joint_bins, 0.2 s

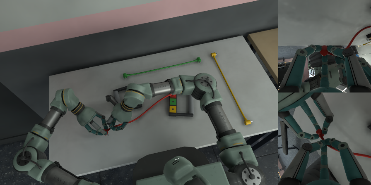R joints 92 2 -84 95 -101 73 -30, 395 208 109, -14 55 -82, 15 -81 -57, 0, tips 0 -5 146, 9 3 147, -8 3 148. L joints 89 58 -89 93 -88 119 -35, 393 259 83, -49 -49 -72, 80 -58 -15, 20, tips 0 17 147, 16 -9 147, -16 -9 147. Torso joints 299. Base. Camera 1 100 1044, 50 -4 -86, -20 -98 -7

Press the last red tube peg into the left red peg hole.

128 128 128 128 128 128 128 0 128 128 128 128 128 128 128 128 128 128 128 128 128 128 128 128 16 128 110 115 106 141 108 150 141 108 128 128 128 128
